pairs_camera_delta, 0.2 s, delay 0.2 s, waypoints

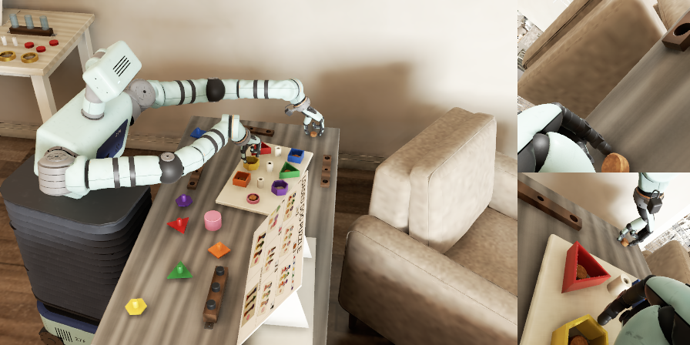R -25 -53 2013, -1 78 62, 79 -38 49, 28, tips 11 11 104, 13 65 105, 6 38 53. L 212 -153 2207, 0 79 62, -99 -8 10, 20, tips 13 -17 104, 13 -62 106, 5 -36 62. Base. Camera 1260, 1 -78 -62

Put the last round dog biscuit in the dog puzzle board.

R: position x=+0 y=-1 z=+0 rotation rx=-0.2 ry=-0.5 rz=-0.4 grip=-5 thumb thumb_x=+1 thumb_y=+4 thumb_z=+0 index index_x=-1 index_y=-2 index_z=+0 middle middle_x=+0 middle_y=-1 middle_z=+9 | L: position x=+0 y=+0 z=+0 rotation rx=+0.3 ry=-0.2 rz=+0.3 grip=-8 thumb thumb_x=+0 thumb_y=-5 thumb_z=+0 index index_x=+0 index_y=+6 index_z=+0 middle middle_x=+0 middle_y=+0 middle_z=+0 | base forward=+0 left=+0 turn_left=+0.0
